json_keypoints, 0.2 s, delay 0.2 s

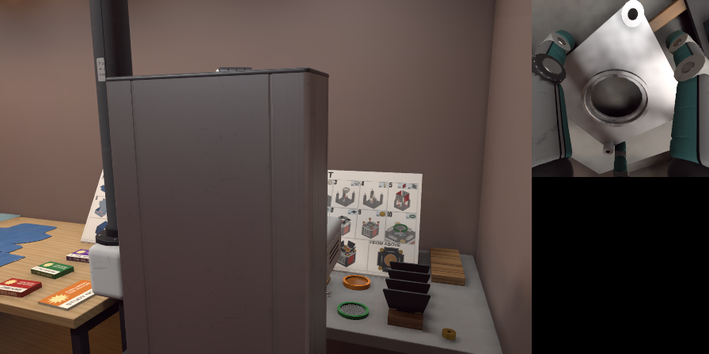R 623 359 821, 0 0 -100, -3 100 0, 158, tips 0 -88 147, 83 -27 147, 52 71 147, -51 71 147, -84 -27 147. Base. Camera -557 -240 1262, 92 36 -17, 36 -93 -1
{"arm": {"points": [623.2, 359.3, 940.7, 626.0, 270.2, 820.7, 621.0, 448.3, 820.7], "thumb": [0.0, -87.7, 146.8], "index": [83.2, -26.9, 147.3], "middle": [51.8, 70.8, 147.2], "ring": [-51.4, 70.9, 147.2], "little": [-83.7, -27.0, 146.9]}, "base": [0.0, 0.0, 0.000]}

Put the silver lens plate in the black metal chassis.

{"arm": {"points": [623.2, 359.3, 940.7, 625.8, 274.8, 820.8, 621.1, 443.7, 820.7], "thumb": [0.0, -81.2, 148.4], "index": [70.1, -22.9, 148.2], "middle": [47.6, 65.5, 148.8], "ring": [-46.5, 63.5, 148.7], "little": [-70.3, -23.0, 148.3]}}
